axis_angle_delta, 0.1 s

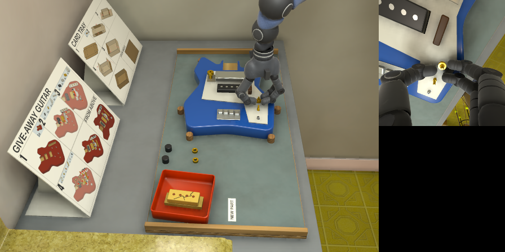R 681 -290 60, -1 0 -100, -83 -55 0, 14, tips 0 -21 159, 15 20 161, -15 11 157. Base. Camera 490 762 911, 29 -68 -67, -93 -35 -5

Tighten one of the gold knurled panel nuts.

position: -0.2 -0.2 0.0; rotation: 0.00 0.00 1.00 21.9; gripper: 1.6; thumb: 0.0 0.3 0.0; index: 0.0 -0.3 -0.1; middle: 0.0 0.4 0.2
base: 0.0 0.0 0.0
